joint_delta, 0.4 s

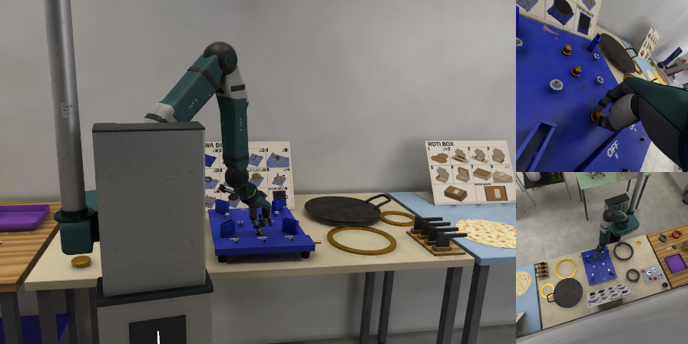R joints 66 37 138 -32 0, 243 -374 881, 0 0 -100, 41 -91 0, 0, tips 4 39 123, 20 57 124, 6 45 70. Torso joints 708. Base. Camera -1115 63 1464, 92 -29 -26, -29 -96 3

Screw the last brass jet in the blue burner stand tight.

R502499500501499507t508493501i499507500m500500499 B500500500
